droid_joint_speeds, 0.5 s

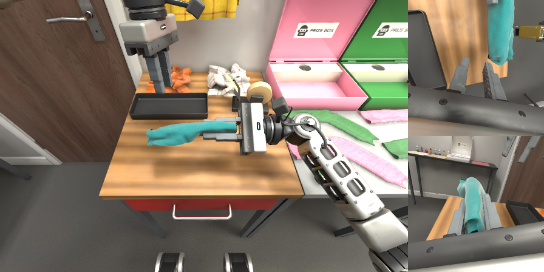R joints 12 26 -23 107 -69 62 -94, 377 -10 937, 0 100 -1, 93 0 38, 22. L joints 101 26 -91 84 -68 98 -49, 445 88 1010, -22 -6 -97, -93 33 18, 24. Torso joints 383. Base. Head 0 52. Camera 115 0 1249, 62 0 -79, 0 -100 0

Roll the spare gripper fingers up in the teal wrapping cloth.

[0.02, 0.05, -0.05, 0.00, 0.06, -0.05, 0.45, 0.89, -0.02, 0.04, 0.06, 0.03, -0.12, -0.12, -0.31, 0.78, 0.000, 0.000, 0.000, 0.000, 0.00, 0.00]
